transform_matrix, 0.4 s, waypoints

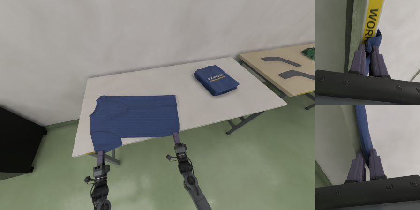R 497 -125 793, 97 21 10, -10 -2 99, 14. L 377 363 786, 97 20 17, -17 -3 98, 14. Base. Head 0 54. Camera 233 0 1522, 58 0 -81, 0 -100 0
right matrix: -0.210 -0.101 0.972 0.497 0.978 -0.018 0.209 -0.125 -0.003 0.995 0.102 0.793; gripper: 0.014
left matrix: -0.199 -0.171 0.965 0.377 0.980 -0.029 0.197 0.363 -0.006 0.985 0.173 0.786; gripper: 0.014
base: 0.000 0.000 0.000
head: 0.001 0.949

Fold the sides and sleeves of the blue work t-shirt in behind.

right matrix: -0.210 -0.053 0.976 0.497 0.978 -0.009 0.210 -0.125 -0.003 0.999 0.054 0.797; gripper: 0.006
left matrix: -0.193 -0.090 0.977 0.378 0.981 -0.014 0.193 0.364 -0.003 0.996 0.091 0.795; gripper: 0.006
base: 0.000 0.000 -0.001
head: -0.005 0.950
